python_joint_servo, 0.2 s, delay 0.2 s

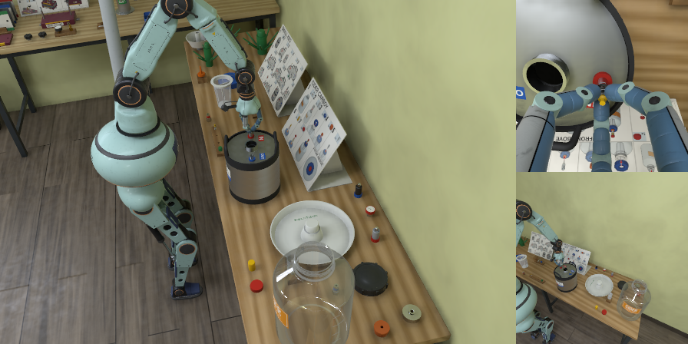R joints 9 25 123 2 28 -71, 398 -65 254, 0 0 -100, 50 86 0, 6, tips 0 -10 146, 10 6 146, -9 5 146. Torso joints 318. Base. Camera 166 -1625 1460, 12 73 -67, 98 -21 -6
arm.servo_j([0.161, 0.438, 2.145, 0.030, 0.483, -1.232])
arm.gripper.move(0.006)
arm.move_thumb(0.000, -0.010, 0.146)
arm.move_index(0.010, 0.006, 0.146)
arm.move_middle(-0.009, 0.005, 0.146)
torso.move(0.318)
base.move(0.000, 0.000, 0.000)

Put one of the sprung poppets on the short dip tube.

arm.servo_j([0.161, 0.444, 2.146, 0.030, 0.474, -1.233])
arm.gripper.move(0.000)
arm.move_thumb(0.000, -0.008, 0.145)
arm.move_index(0.008, 0.004, 0.145)
arm.move_middle(-0.006, 0.004, 0.145)
